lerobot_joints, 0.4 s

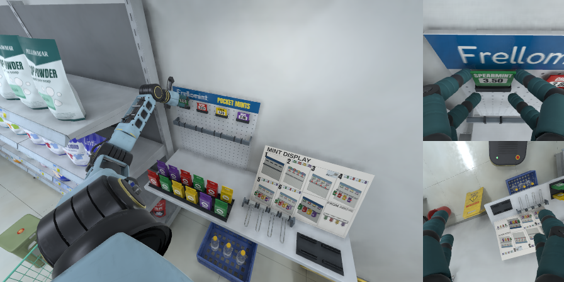R joints -14 146 46 101 -33 94 134, 376 -169 592, 0 0 -100, 0 100 0, 112, tips 19 -66 131, 19 66 131, -19 66 131, -19 -66 131. L joints 12 61 23 70 59 -53 78, 540 713 393, 79 29 -53, 34 -94 0, 52, tips 18 33 131, 19 -35 131, -19 -25 131, -19 28 130. Torso joints 853. Base. Head 45 40. Camera 114 62 762, 54 54 -64, 71 -71 0
{"right_j1.pos": -13.6, "right_j2.pos": 146.4, "right_j3.pos": 46.2, "right_j4.pos": 101.0, "right_j5.pos": -32.9, "right_j6.pos": 93.7, "right_j7.pos": 134.4, "right_grip.pos": 100, "right_thumb_x.pos": 18.6, "right_thumb_y.pos": -65.9, "right_thumb_z.pos": 131.1, "right_index_x.pos": 18.6, "right_index_y.pos": 65.7, "right_index_z.pos": 131.2, "right_middle_x.pos": -18.6, "right_middle_y.pos": 65.7, "right_middle_z.pos": 131.2, "right_ring_x.pos": -18.6, "right_ring_y.pos": -65.7, "right_ring_z.pos": 131.2, "left_j1.pos": 12.2, "left_j2.pos": 61.1, "left_j3.pos": 23.3, "left_j4.pos": 70.3, "left_j5.pos": 59.2, "left_j6.pos": -53.0, "left_j7.pos": 77.8, "left_grip.pos": 47, "left_thumb_x.pos": 18.4, "left_thumb_y.pos": 33.5, "left_thumb_z.pos": 131.3, "left_index_x.pos": 18.6, "left_index_y.pos": -34.8, "left_index_z.pos": 131.3, "left_middle_x.pos": -18.6, "left_middle_y.pos": -25.1, "left_middle_z.pos": 130.8, "left_ring_x.pos": -18.6, "left_ring_y.pos": 28.3, "left_ring_z.pos": 130.3, "t1.pos": 852.5, "forward.pos": 0.0, "left.pos": 0.0, "turn_left.pos": 0.0, "pan.pos": 45.0, "tilt.pos": 39.9}

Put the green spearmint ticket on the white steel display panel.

{"right_j1.pos": -13.6, "right_j2.pos": 146.4, "right_j3.pos": 46.2, "right_j4.pos": 101.0, "right_j5.pos": -32.9, "right_j6.pos": 93.7, "right_j7.pos": 134.4, "right_grip.pos": 100, "right_thumb_x.pos": 18.6, "right_thumb_y.pos": -65.8, "right_thumb_z.pos": 131.2, "right_index_x.pos": 18.6, "right_index_y.pos": 65.7, "right_index_z.pos": 131.2, "right_middle_x.pos": -18.6, "right_middle_y.pos": 65.7, "right_middle_z.pos": 131.2, "right_ring_x.pos": -18.6, "right_ring_y.pos": -65.7, "right_ring_z.pos": 131.2, "left_j1.pos": 17.2, "left_j2.pos": 61.7, "left_j3.pos": 17.5, "left_j4.pos": 65.8, "left_j5.pos": 59.2, "left_j6.pos": -54.4, "left_j7.pos": 76.9, "left_grip.pos": 33, "left_thumb_x.pos": 18.4, "left_thumb_y.pos": 28.7, "left_thumb_z.pos": 130.3, "left_index_x.pos": 18.6, "left_index_y.pos": -28.0, "left_index_z.pos": 130.4, "left_middle_x.pos": -18.6, "left_middle_y.pos": -24.8, "left_middle_z.pos": 130.7, "left_ring_x.pos": -18.6, "left_ring_y.pos": 27.6, "left_ring_z.pos": 130.2, "t1.pos": 852.5, "forward.pos": 0.1, "left.pos": 0.1, "turn_left.pos": 0.0, "pan.pos": 44.9, "tilt.pos": 40.0}
